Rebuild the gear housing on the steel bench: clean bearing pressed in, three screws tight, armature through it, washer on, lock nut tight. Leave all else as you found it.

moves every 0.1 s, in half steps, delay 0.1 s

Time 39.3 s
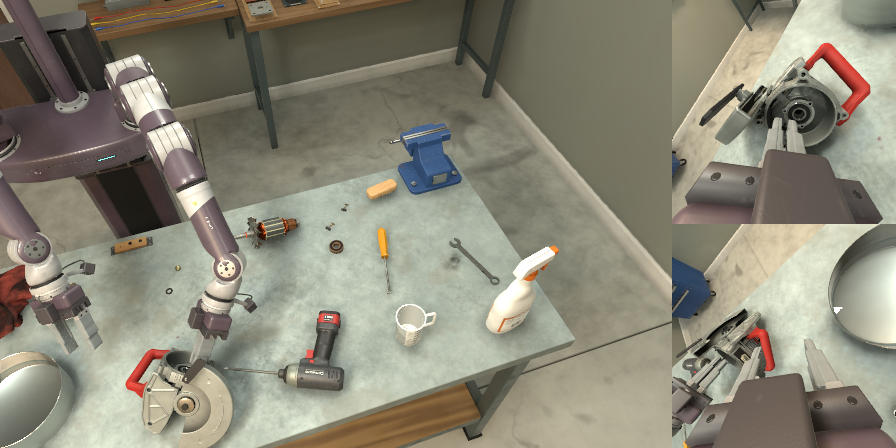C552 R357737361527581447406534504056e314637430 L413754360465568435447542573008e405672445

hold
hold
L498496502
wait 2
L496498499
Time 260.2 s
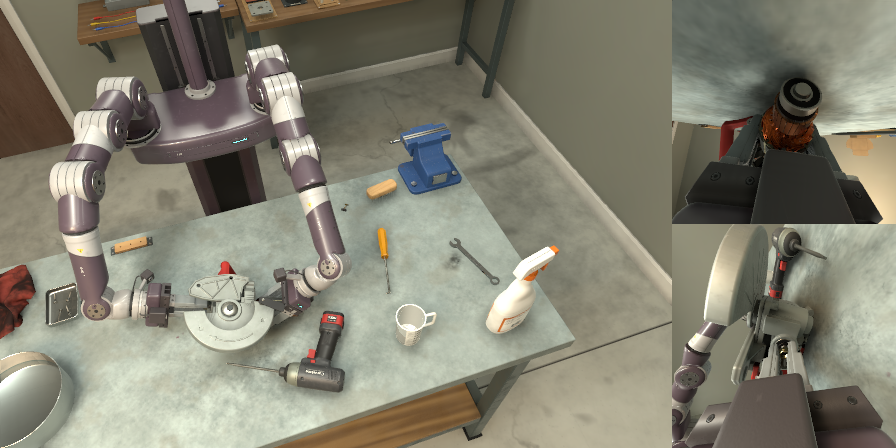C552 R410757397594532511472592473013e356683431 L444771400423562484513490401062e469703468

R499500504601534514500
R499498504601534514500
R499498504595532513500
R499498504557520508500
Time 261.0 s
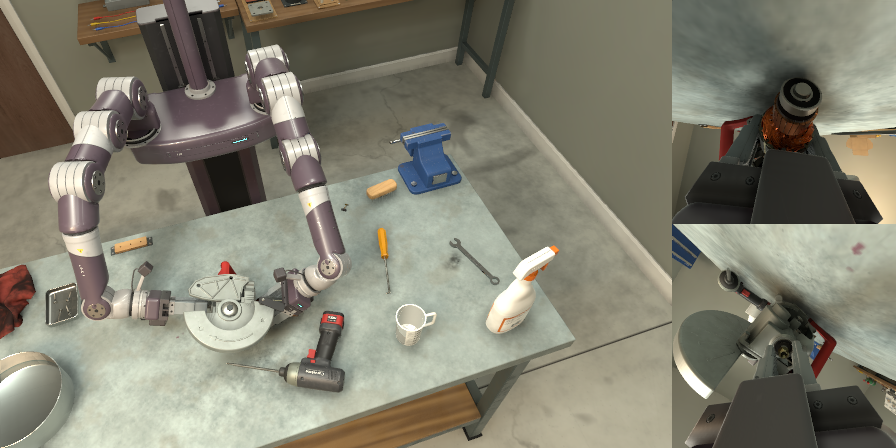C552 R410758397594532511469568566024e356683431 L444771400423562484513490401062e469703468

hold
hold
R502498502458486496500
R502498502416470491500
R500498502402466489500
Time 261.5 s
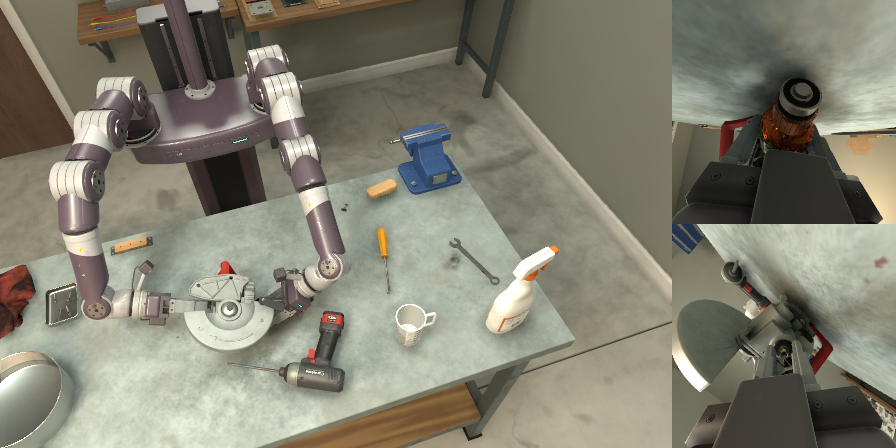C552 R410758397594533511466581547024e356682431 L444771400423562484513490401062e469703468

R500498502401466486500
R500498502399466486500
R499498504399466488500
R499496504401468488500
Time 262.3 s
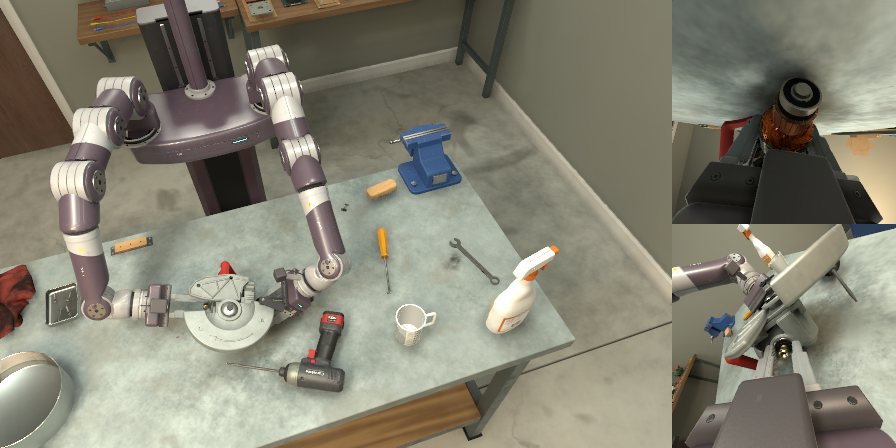C552 R410758397594532511495545411024e356683431 L444771400423562484513490401062e469703468

R500496502401466488500
R500498502401466488500
R500498502403466487500
R499498504401466488500
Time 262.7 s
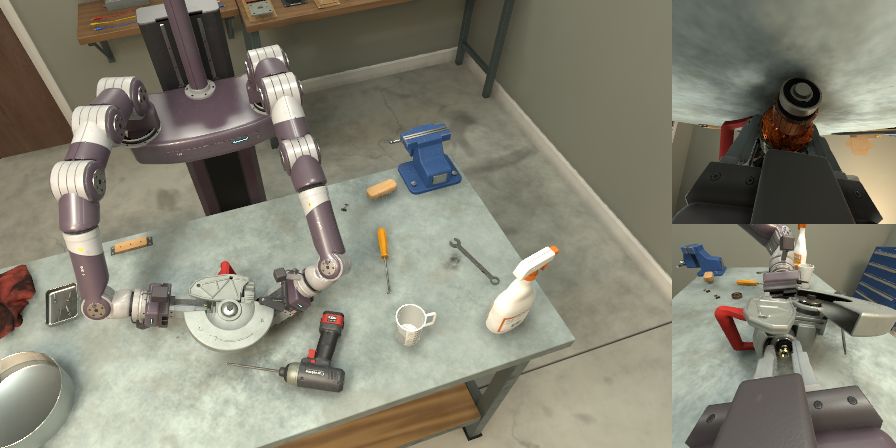C552 R410758397594532511521471407024e356683432 L444771400423562484513490401062e469703468

R500498502401468488500
R502498502401466488500
R502498502401466488500
R500498502401466486500
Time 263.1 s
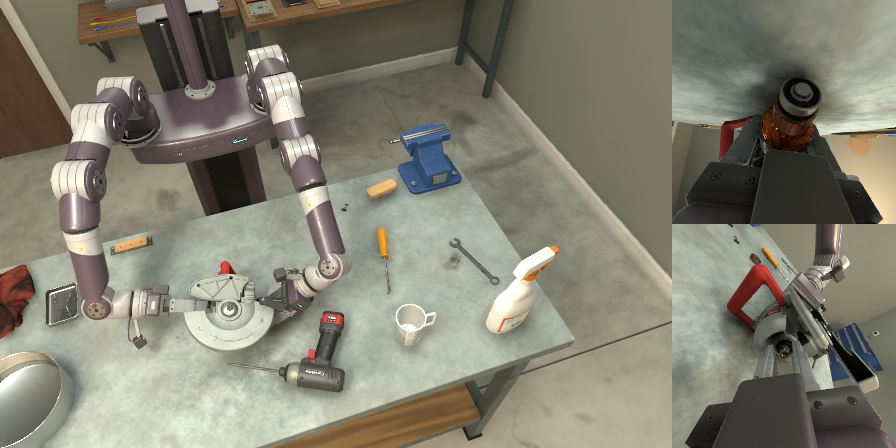C552 R410758397594533511534415460024e356683432 L444771400423562484513490401062e469703468

R499498504401466486500
R499498504401466488500
R500498502401468488500
R500498502401466486500
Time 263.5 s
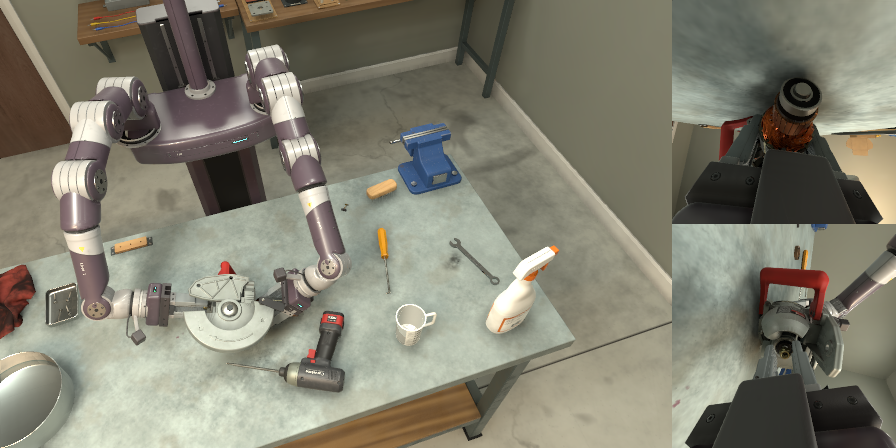C552 R410758397594533511527411538024e356684433 L444771400423562484513490401062e469703468

R500498502401466486500
R502498502401466488500
R501498504408470490500
R500496502443482492500
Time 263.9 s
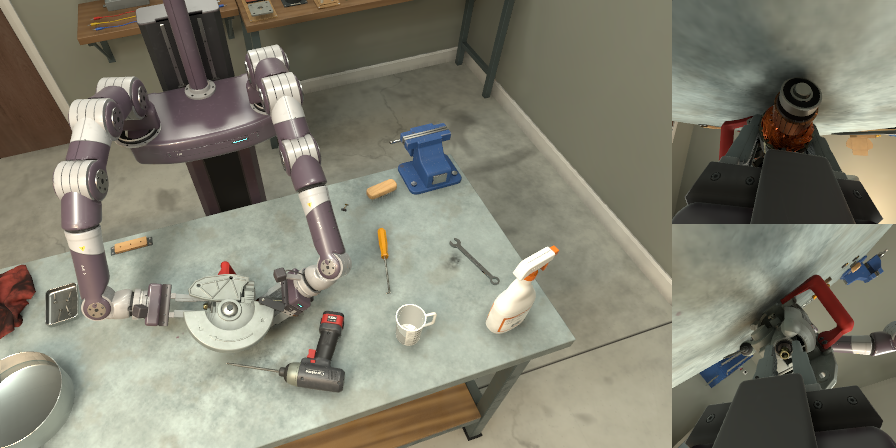C552 R410758397594533511503462592024e356685434 L444771400423562484513490401062e469703468

R500498502480492496500
Re503490482
R499498504500500500495
hold
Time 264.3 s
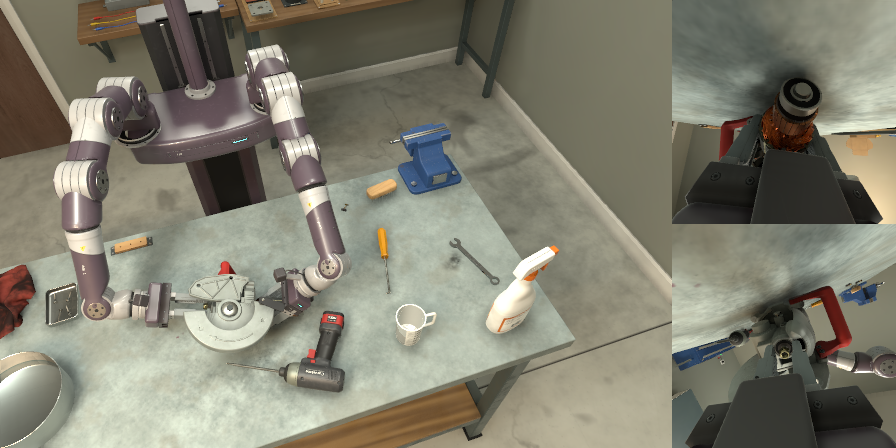C552 R410758397594532511496478597024e356685434 L444771400423562484513490401062e469703468

R500498502
hold
Re503488484
R502498502500500500481
Re503488484
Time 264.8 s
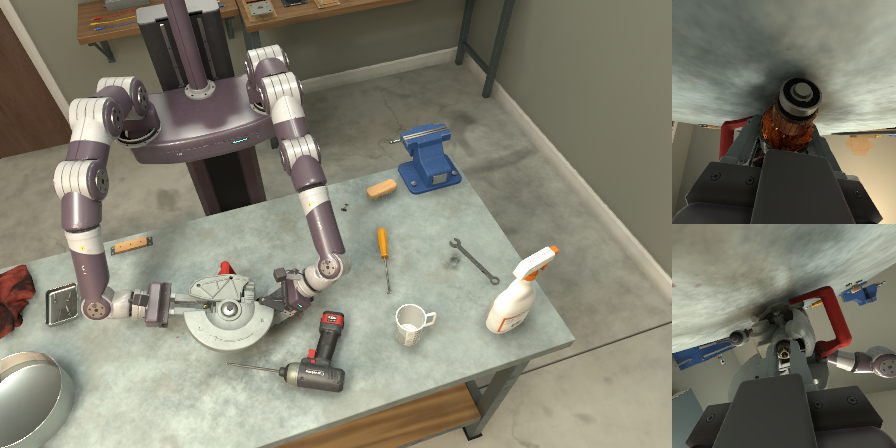C552 R410758397594532511496478597019e356685434 L444771400423562484513490401062e469703468

hold
hold
R502498502508502501500
R502498502542514505500
R502498502579528510500
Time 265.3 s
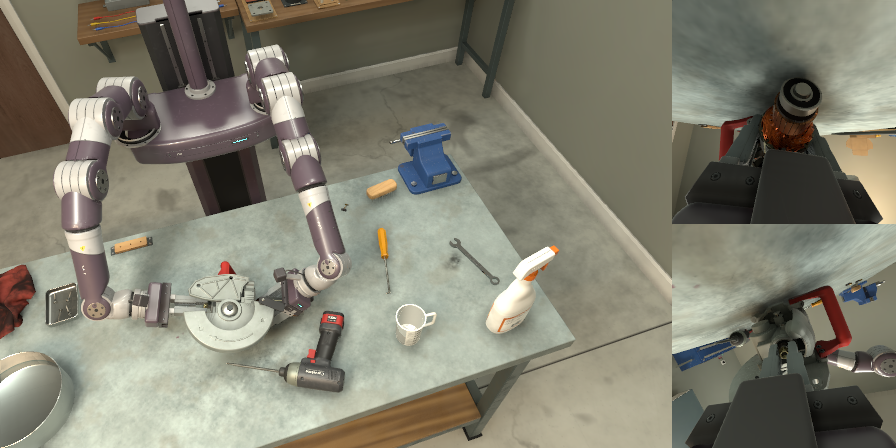C552 R410758397594532511497475597013e356685434 L444771400423562484513490401062e469703468

R502498502595534513500
R502498502599534514500
R502498502599534514500
R502498502597534513500
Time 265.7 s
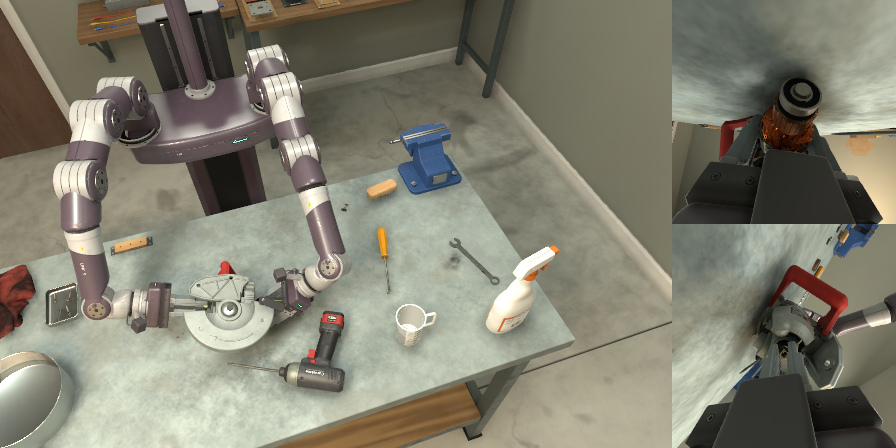C552 R410757397594532512522416550013e356684433 L444771400423562484513490401062e469703468

R500498502599534514500
R500498502599534514500
R500500502599534514500
R500500502599534516500
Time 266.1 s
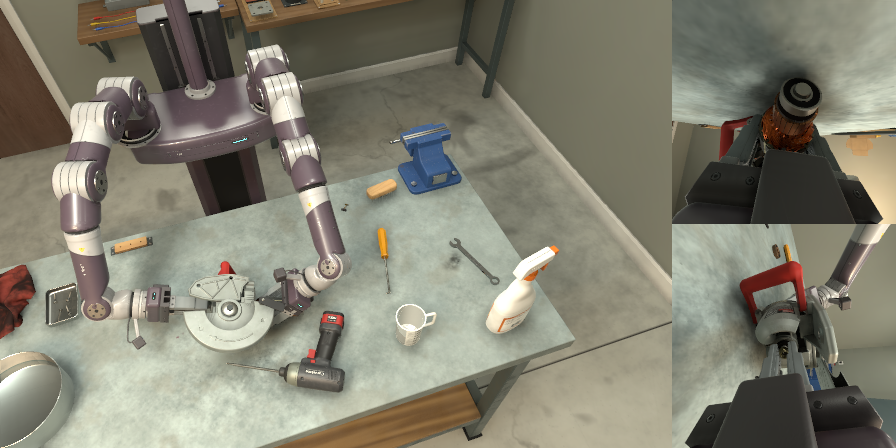C552 R410757397594532512533407483013e356684433 L444771400423562484513490401062e469703468

R500500502599534516500
R502500502599534516500
R500500502599534514500
R500500502599534514500
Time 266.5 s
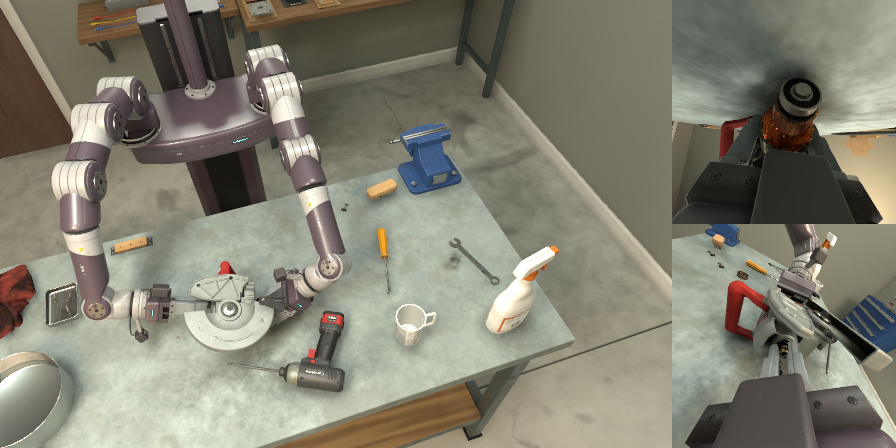C552 R411757397594532511527450418013e356684432 L444771400423562484513490401062e469703468

R500500502599534514500
R500500502601534514500
R499500504601532514500
R501500504599532514500
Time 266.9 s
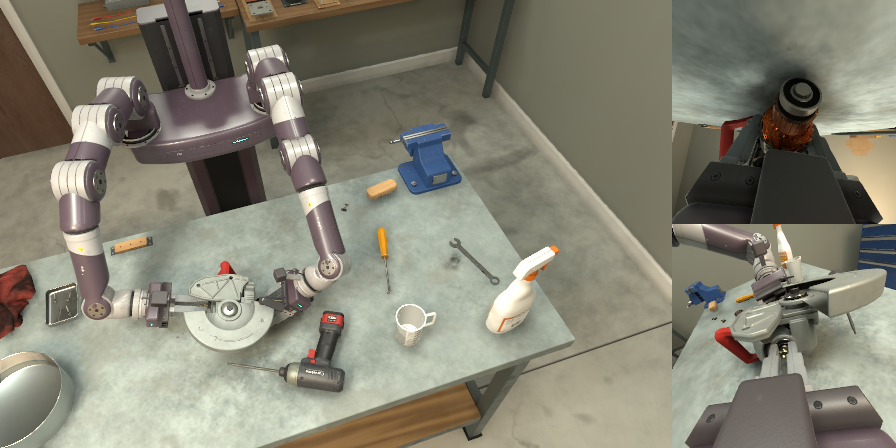C552 R411757397594532511503523403013e356683432 L444771400424562484513490401062e469703468

R501500504597534513500
R499500504599534514500
R499500504601534514500
R501500504599534514500
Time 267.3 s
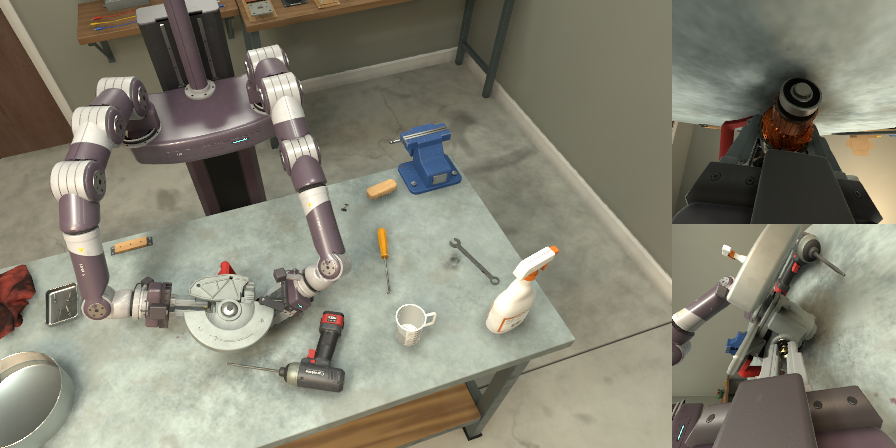C552 R411757397594532511478582448013e356683432 L444771400423562484513490401062e469703468

R501500504599534514500
R501500504599534514500
R501500504601534514500
R501498504593532513500
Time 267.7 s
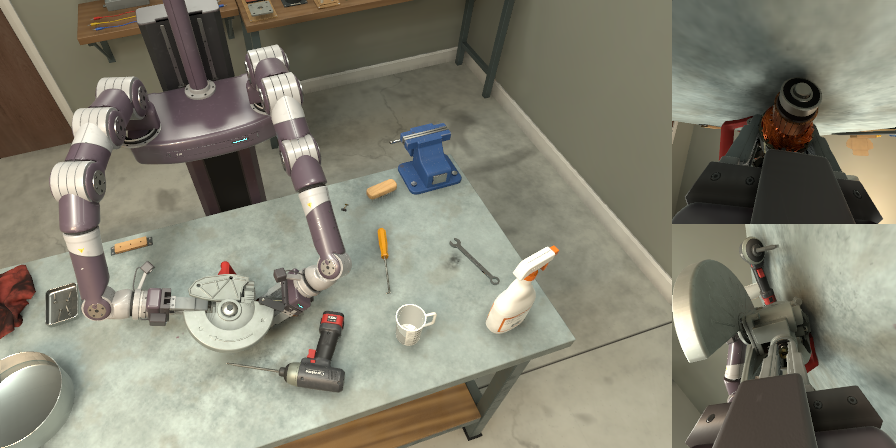C552 R411758397594532511466591524013e356683431 L444771400423562484513490401062e469703468

R501498504557518508500
R501498504520506504511
hold
hold
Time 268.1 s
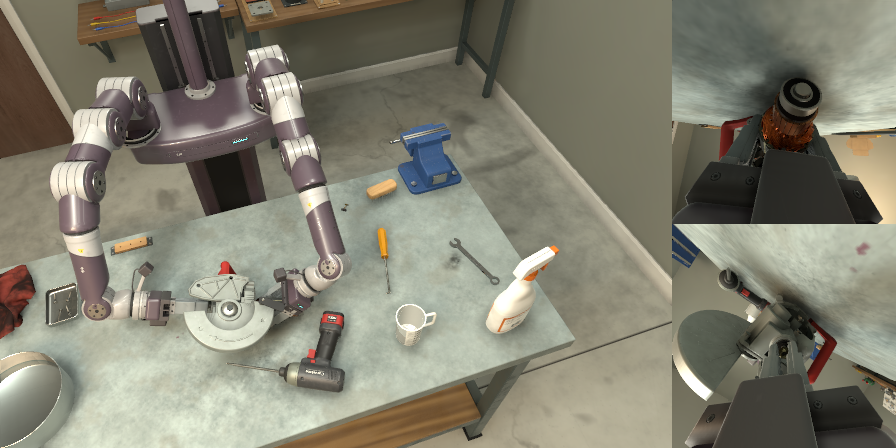C552 R411758397594532511469568566024e356683431 L444771400423562484513490401062e469703468

R500498502
hold
hold
hold
R500498502458486495500
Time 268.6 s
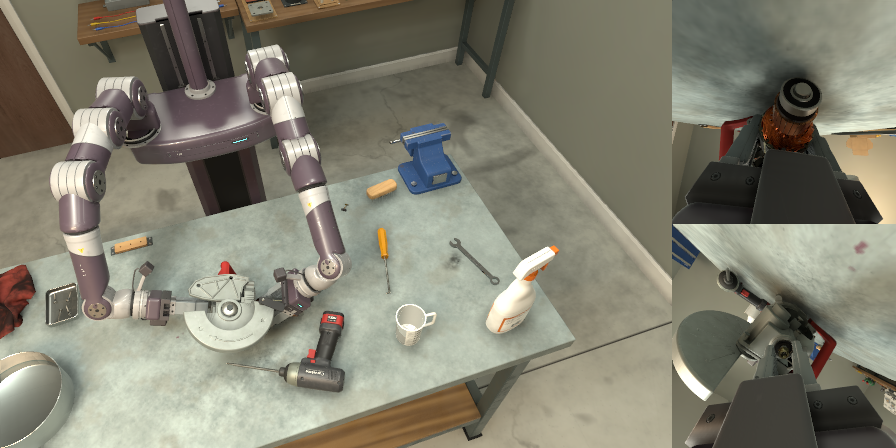C552 R411758397594532511469568566024e356683431 L444771400423562484513490401062e469703468

R500498502415472489500
R500498502401466488500
R502498502401466488500
R502498502401466488500
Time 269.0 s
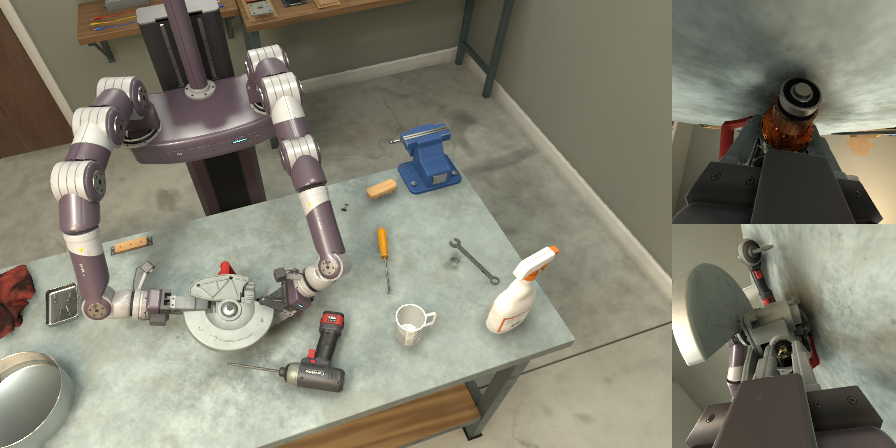C552 R411758397594532511467594509024e356683432 L444771400423562484513490401062e469703468

R500498502402466489500
R500498502401466488500
R499498504401468486500
R500496502401468486500
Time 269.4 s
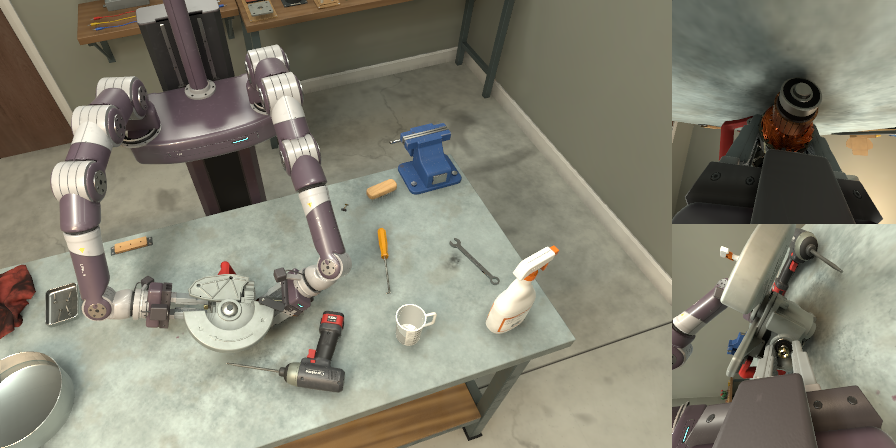C552 R411758397594532511482574435024e356683432 L444771400423562484513490401062e469703468

R500498502401466488500
R500498502401466488500
R500498502402466489500
R500498502401466488500
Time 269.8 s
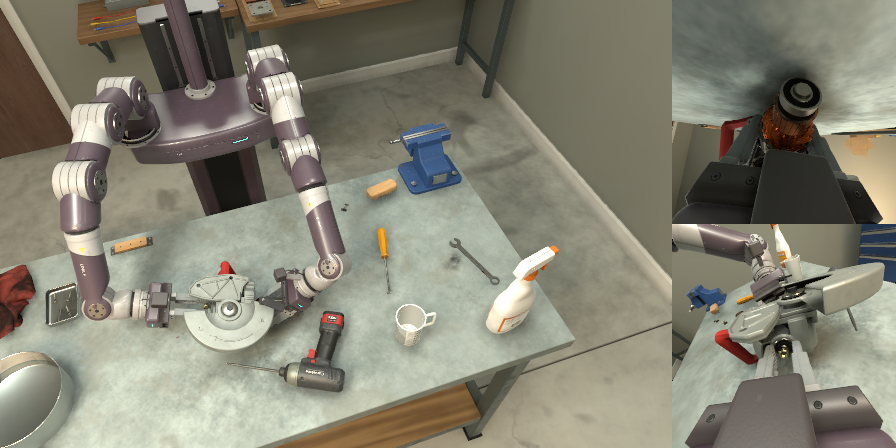C552 R411758397594532511509508401024e356684432 L444771400423562484513490401062e469703468

R500498502401468488500
R499498504401468488500
R500498502401466488500
R500498502401466486500
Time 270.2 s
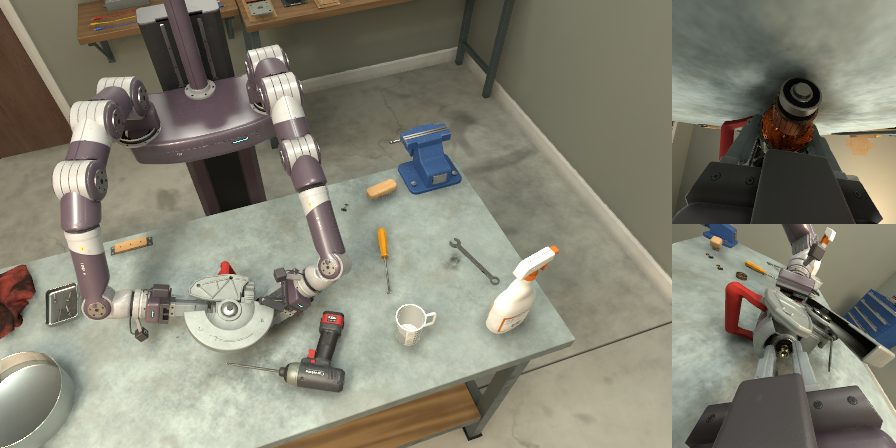C552 R411758397594533511530438427024e356684433 L444771400423562484513490401062e469703468

R499498504401466486500
R500498502401466488500
R500498502401466488500
R500498502401468486500
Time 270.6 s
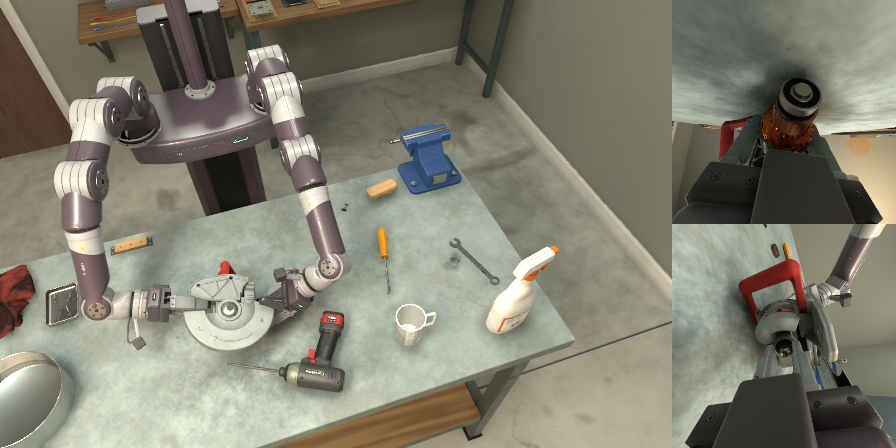C552 R410758397594533511532406509024e356685434 L444771400423562484513490401062e469703468

R500498502401468486500
R500498502401466488500
R500498502401466488500e500504500
R499498504401466488500
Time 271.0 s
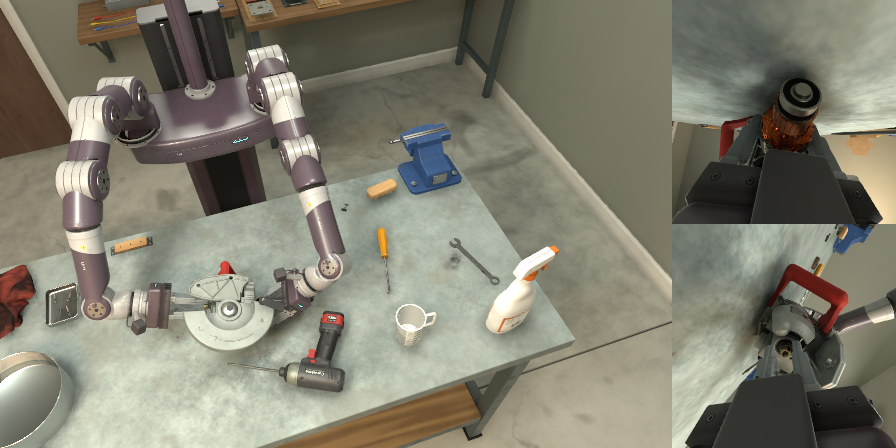C552 R410758396594533511515432571024e356686435 L444771400423562484513490401062e469703468

R499498504409468488500
R500498502443480492500
R500498502480494496500
hold
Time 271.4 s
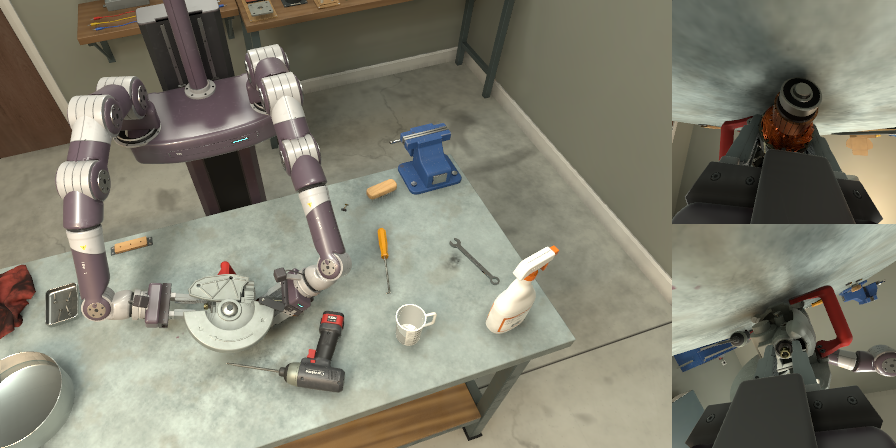C552 R410758397594532511496477597024e356686435 L444771400423562484513490401062e469703468

R500498502500500500495
hold
hold
R501498504502500500481
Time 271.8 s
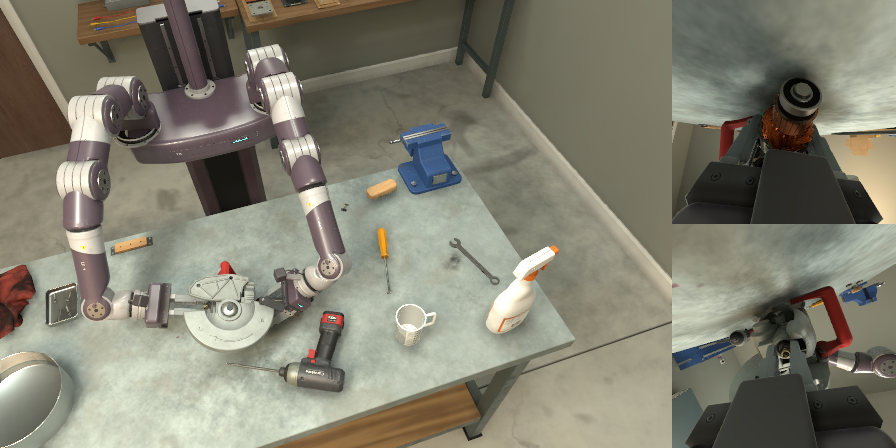C552 R410758396594532511496478597019e356687435 L444771400423562484513490401062e469703468

hold
hold
hold
R500498502506504501500
R500498502542514505500
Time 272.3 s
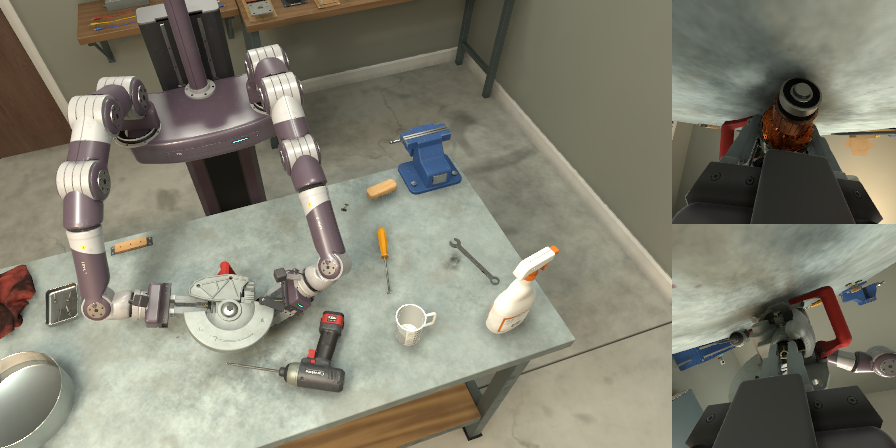C552 R410758397594532511496477597013e356687435 L444771400423562483513490401062e469703468

R500498502579526510500
R500498502595534513500
R500498502597534513500
R500498500599534514500
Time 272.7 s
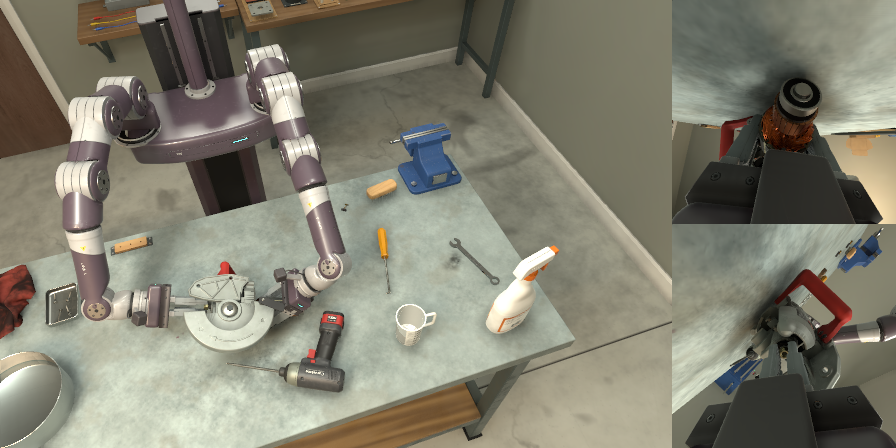C552 R410758397594532512514434573013e356686435 L444771400423562484513490401062e469703468

R500498500599534514500
R500500500599534516500
R500500500597534515500
R500500500599536516500
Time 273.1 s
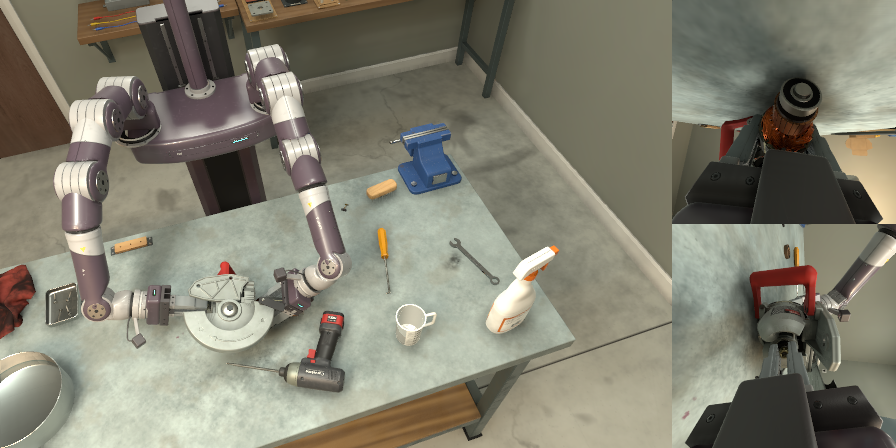C552 R410757397594532512531405503013e356685434 L444771400423562483513490401062e469703468

R500500500599534516500
R500500500599534514500
R500500502599534514500
R500500502599534516500
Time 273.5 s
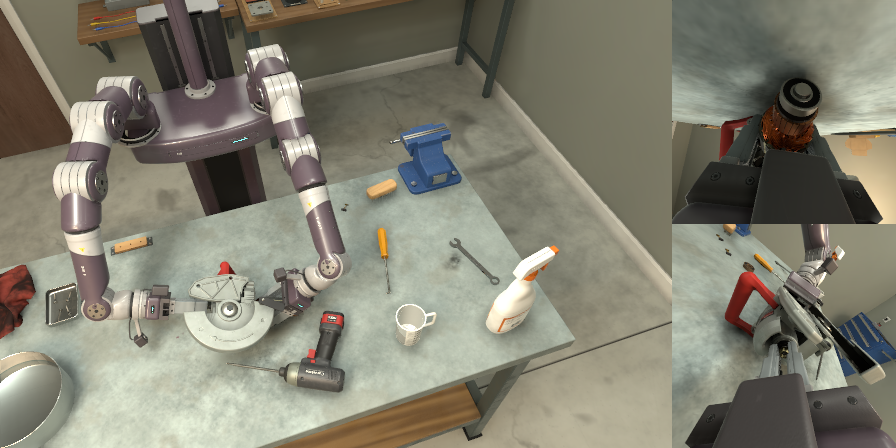C552 R411757397594531512530435430013e356685433 L444771400424562483513490401062e469703468

R500500502599534516500
R500502502597534513500
R500502502599534514500
R500500502599532514500
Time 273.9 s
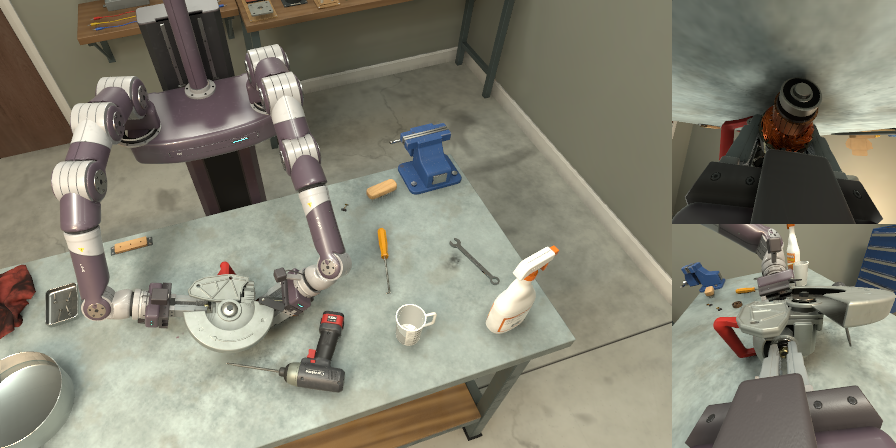C552 R411757397594532511510505401013e356684432 L444771400424562483513490401062e469702468

R502500502601534514500
R500500502599534514500
R500500502599534514500
R499500504599534514500
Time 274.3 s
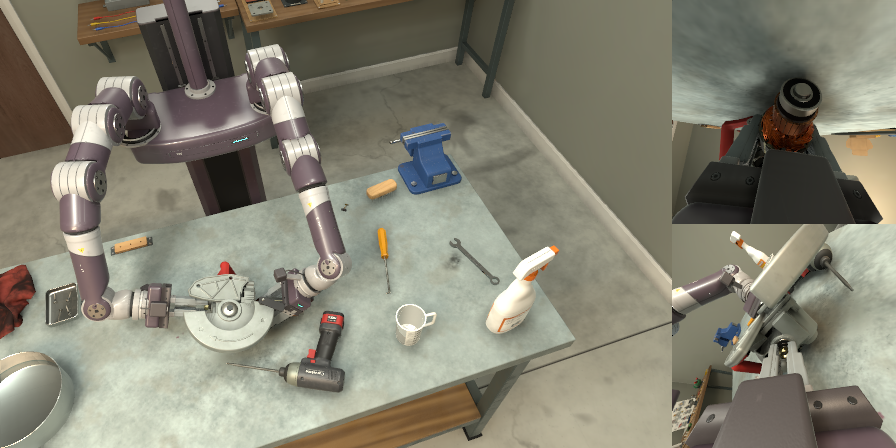C552 R411757397594532511481578440013e356684432 L444771400423562484513490401062e469703468

R499500504599534514500
R499500504601534514500
R500500502599534514500
R500500502597532513500
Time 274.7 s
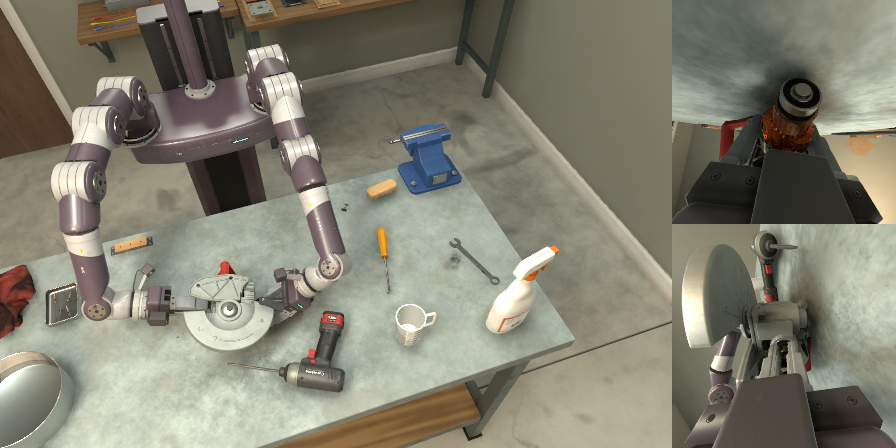C552 R411758397594532511467593515013e356683432 L444771400423562484513490401062e469703468

R502500502591530514500
R502500502557520510500
R500498502520508504511
hold
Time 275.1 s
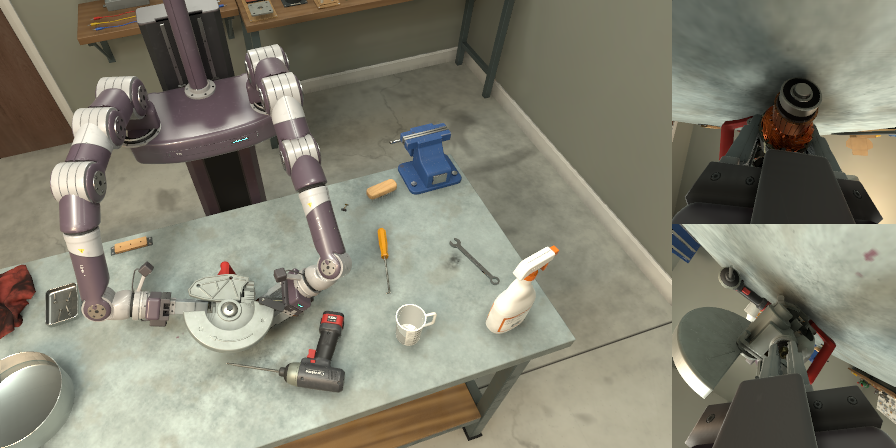C552 R411758397594532511469569566014e356683431 L444771400423562484513490401062e469703468

R502498502500500502500
hold
hold
hold
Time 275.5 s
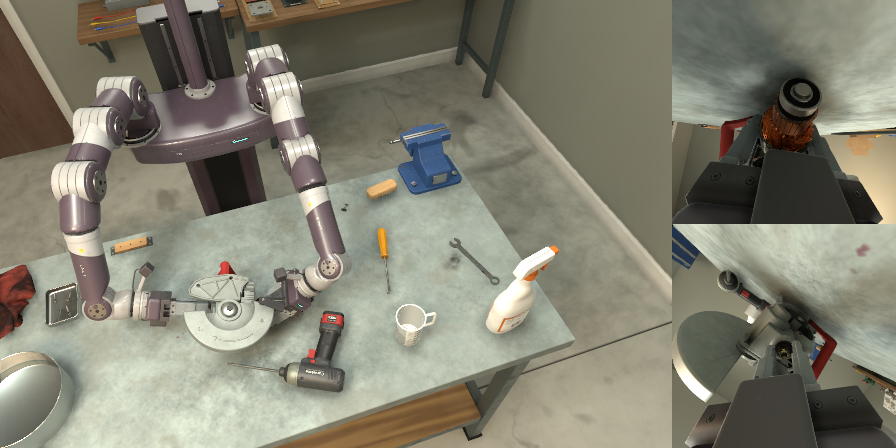C552 R411758397594533511469568566024e356683431 L444771400423562483513490401062e469703468

R500498502458486495500
R499498504415472489500
R499498504401466488500
R500500502401466488500
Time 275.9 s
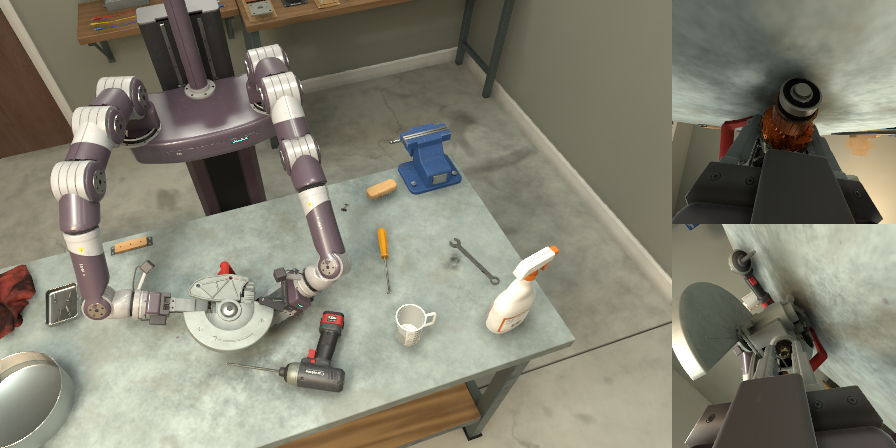C552 R411758397594532511466589529024e356683432 L444771400424562483513490401062e469702468

R502498502401466486500
R499496504401466486500
R500496502401466488500
R500498502401468488500
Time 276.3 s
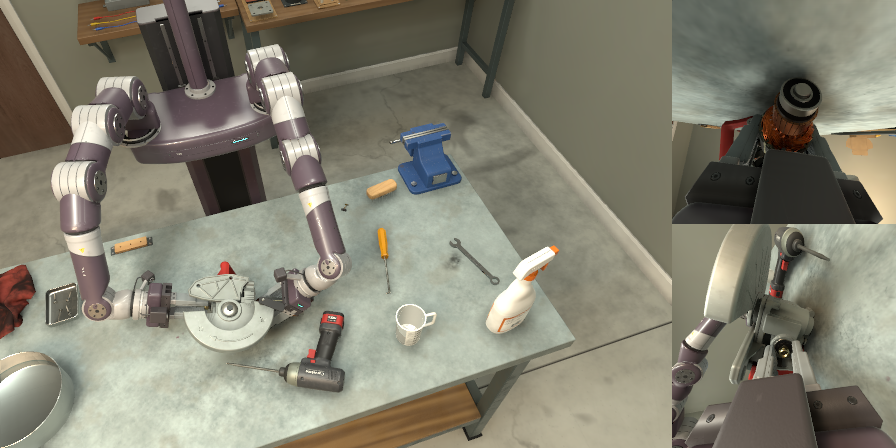C552 R411758397594532511477584451024e356684432 L444771400423562483513490401062e469703468

R500498502401468488500
R499498504401466488500
R499498504402466489500
R500498502401466488500
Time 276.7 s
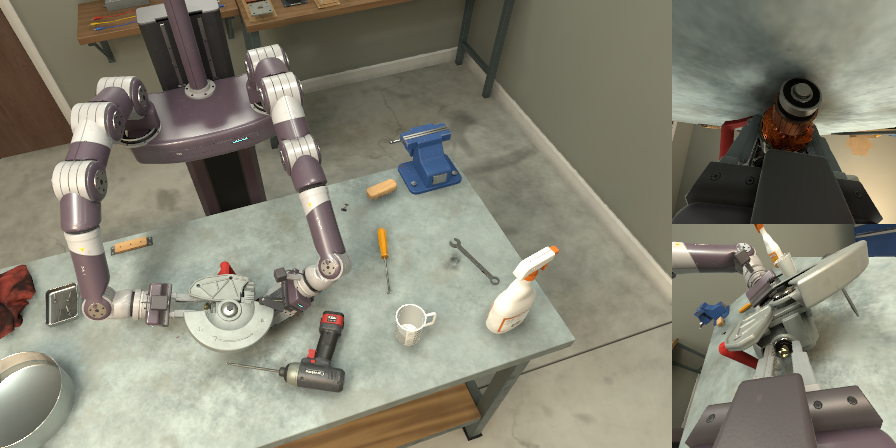C552 R411758397594532511502527404024e356684433 L444771400423562483513490401062e469703468

R500498502401466488500
R502498502401466488500
R501498504401466486500
R499498504401468486500
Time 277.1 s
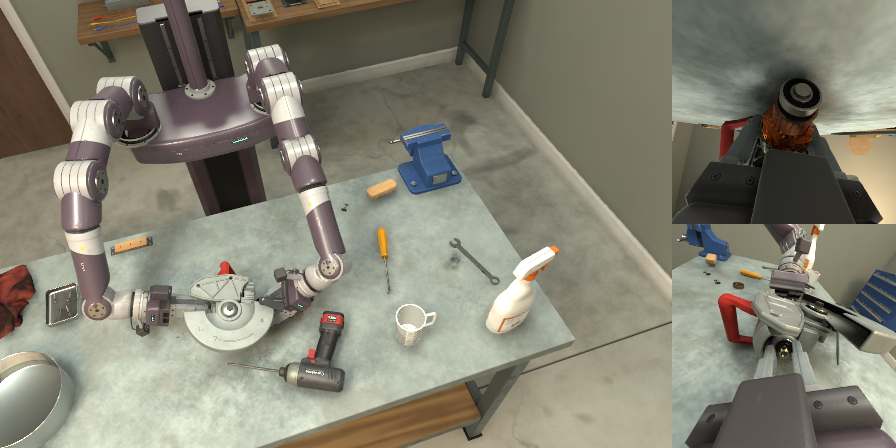C552 R411758397594532512528446421024e356685433 L444771400423562483513490401062e469703468

R500498502401468488500
R500498502401466488500e501500496 Le500504498
R499498504401466488500
R500500502401466486500
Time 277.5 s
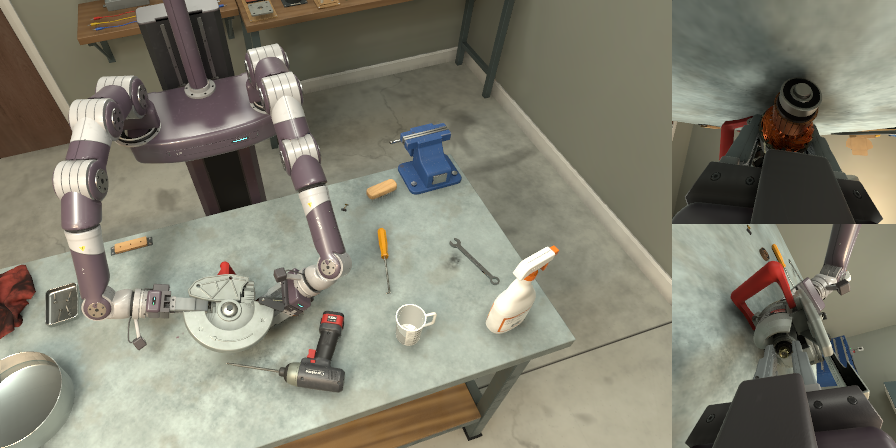C552 R411757397594533511534409479024e356684433 L444771400423562483513490401062e469702468

R500498502401466486500
R499498504401468488500
R500498502401468488500
R502496502401466486500
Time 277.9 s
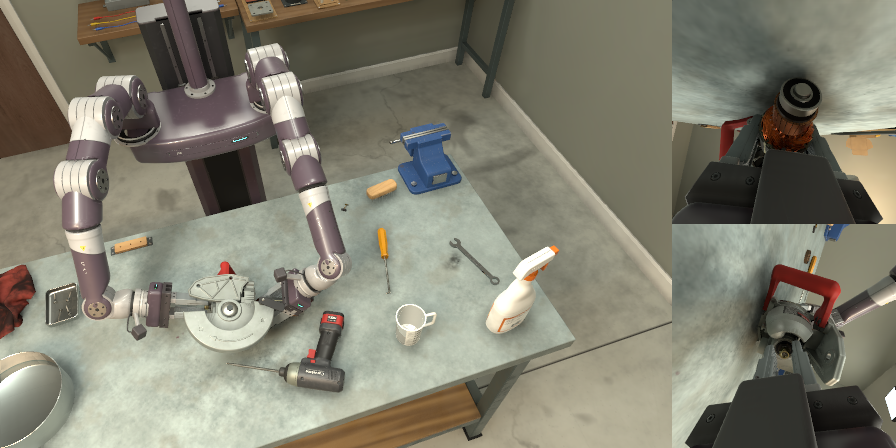C552 R411758397594533511519425563024e356685434 L444771400423562483513490401062e469702468

R501496504401466486500
R499498504408468490500
R500498502444480494500
R500498502480494496500
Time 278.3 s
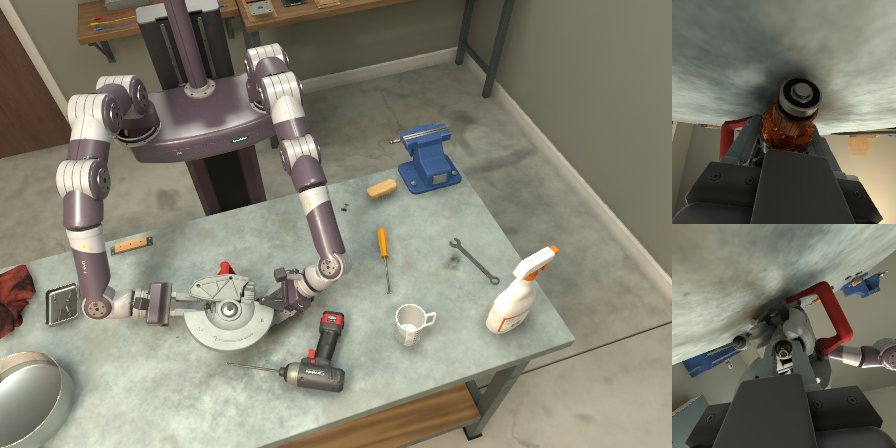C552 R411758397594533511498474596024e356686435 L444771400423562483513490401062e469702468

hold
R500498502500500500495
hold
hold
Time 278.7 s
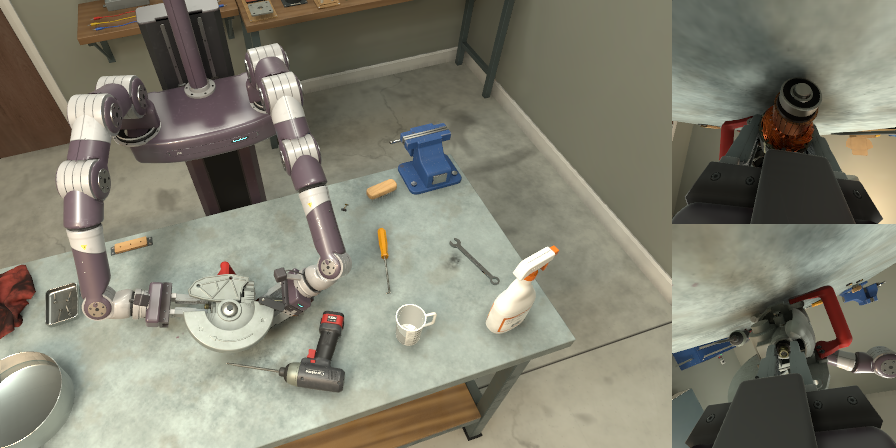C552 R411758397594532511496478597019e356686436 L444771400423562483513490401062e469702468

hold
R499498504500500500481
hold
hold
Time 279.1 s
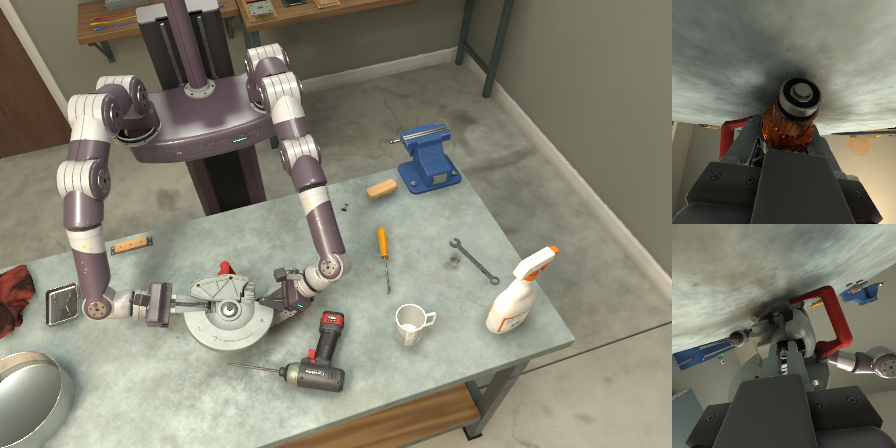C552 R411758397594532511496477597013e356686436 L444771400423562484513490401062e469702468

hold
R499498504506502501500
R499498504542514505500
R499498504579526510500
R499498504597532513500
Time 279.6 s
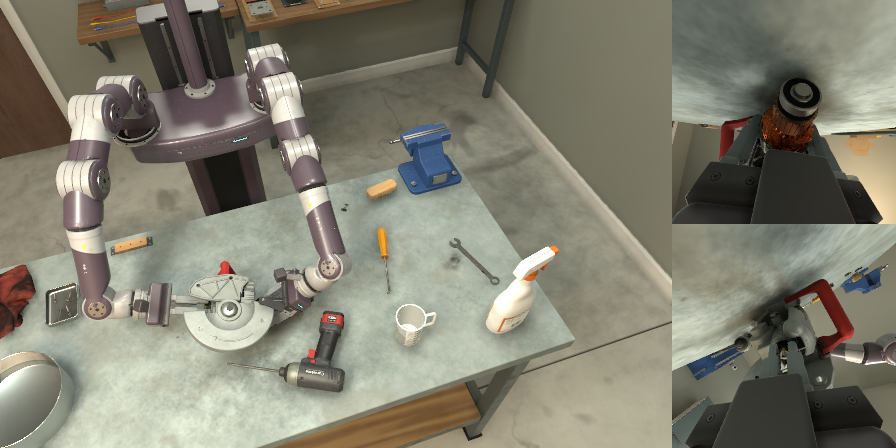C552 R411758397594532511504457590013e356686435 L444771400423562484513490401062e469702468

R499498504601534514500
R499498504601536514500
R499498504599534514500
R500498502599534514500
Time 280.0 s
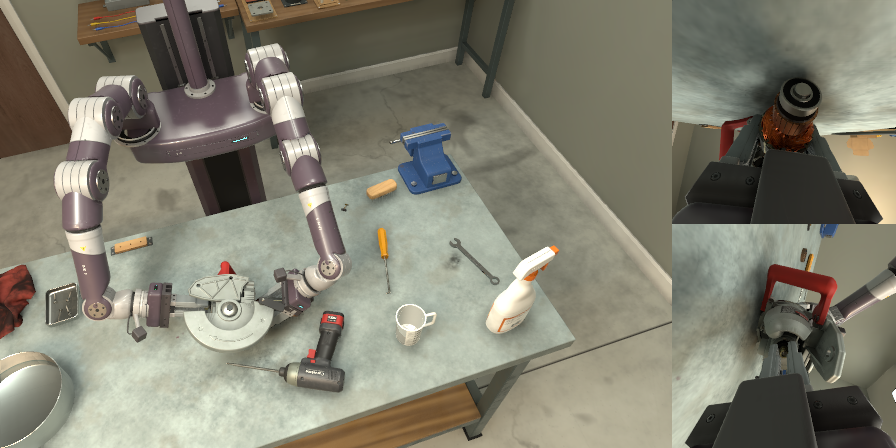C552 R411758397594532511527409533013e356685434 L444771400423562484512490401062e469702468

R500498502599534514500
R500498502599534514500
R500498502599534514500
R500498502599534514500
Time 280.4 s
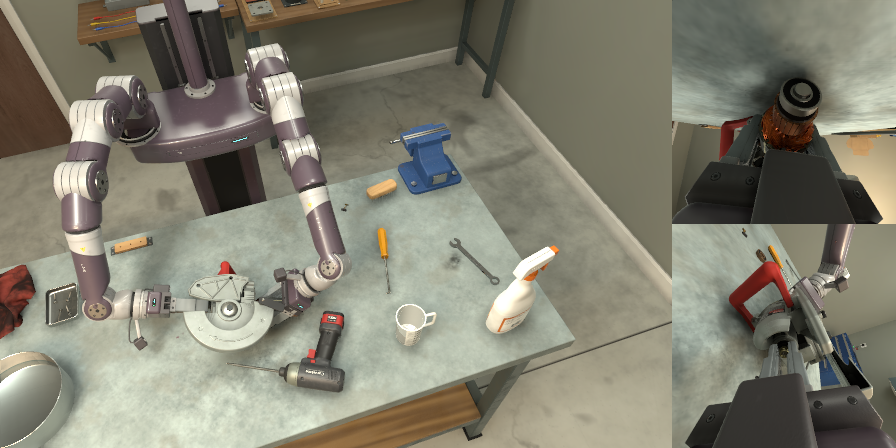C552 R411758397594532511533417455013e356685433 L444771400423562484512490401062e469702468

R500498502599534514500
R500498502599532514500
R500498502599532514500
R500498502599534514500
